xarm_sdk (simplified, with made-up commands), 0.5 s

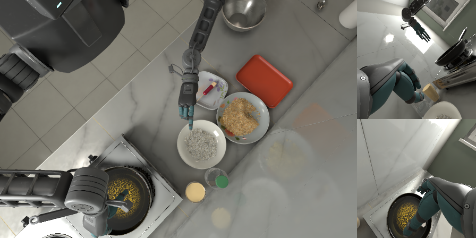R 556 -311 390, 9 17 -98, 32 -94 -14, 96, tips 15 -12 123, 21 106 124, 4 106 125, -13 107 122. L 489 52 215, 54 -47 -70, -38 60 -70, 7, tips 15 -21 124, 20 -42 117, 5 -43 114, -13 -107 122. Base. Camera 578 -72 1062, -12 12 -99, 71 70 0
right.set_servo_cartesian([556.0, -310.5, 390.1, -172.0, -8.0, 17.5])
right.set_gripper_position(850)
right.move_thumb(14.9, -12.0, 123.1)
right.move_index(21.1, 105.6, 124.2)
right.move_middle(3.9, 106.3, 125.3)
right.move_ring(-12.6, 106.7, 121.6)
left.set_servo_cartesian([488.5, 51.6, 214.5, -134.7, 8.5, -139.6])
left.set_gripper_position(58)
left.move_thumb(15.1, -20.8, 124.2)
left.move_index(20.3, -41.9, 116.8)
left.move_middle(5.2, -42.8, 114.1)
left.move_ring(-12.5, -106.9, 121.6)
base.move(0.0, 0.0, 0.0)

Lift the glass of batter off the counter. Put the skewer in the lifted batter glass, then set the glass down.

right.set_servo_cartesian([556.0, -310.5, 389.9, -172.0, -8.0, 17.5])
left.set_servo_cartesian([479.9, 98.0, 196.6, -140.1, -13.4, -120.3])
left.move_thumb(14.9, -20.0, 124.4)
left.move_index(20.4, -41.1, 116.0)
